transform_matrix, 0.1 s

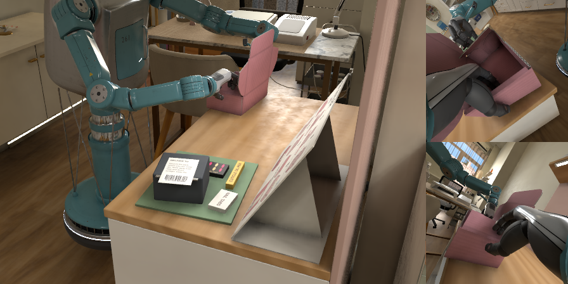R 562 -96 901, 3 66 -75, 38 69 62, 35, tips 15 21 125, 22 72 125, 4 69 124. L 594 96 838, 1 5 -100, 3 100 5, 45, tips 15 -14 125, 21 -73 125, 4 -76 125. Base. Camera 1072 -1476 1486, -33 82 -47, 93 38 1
right matrix: -0.926 0.378 0.027 0.562 0.300 0.689 0.659 -0.096 0.230 0.618 -0.751 0.901; gripper: 0.035; thumb: 0.015 0.021 0.125; index: 0.022 0.072 0.125; middle: 0.004 0.069 0.124
left matrix: -1.000 0.028 0.007 0.594 0.029 0.998 0.053 0.096 -0.005 0.054 -0.999 0.838; gripper: 0.045; thumb: 0.015 -0.014 0.125; index: 0.021 -0.073 0.125; middle: 0.004 -0.076 0.125
base: 0.000 0.000 0.000

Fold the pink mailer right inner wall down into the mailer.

right matrix: -0.962 0.265 0.060 0.566 0.261 0.840 0.475 -0.089 0.075 0.473 -0.878 0.894; gripper: 0.037; index: 0.021 0.072 0.125; middle: 0.004 0.075 0.127
left matrix: -1.000 0.029 0.003 0.593 0.029 0.996 0.085 0.101 0.000 0.085 -0.996 0.822; gripper: 0.030; thumb: 0.015 -0.021 0.125; index: 0.021 -0.075 0.126; middle: 0.004 -0.077 0.126
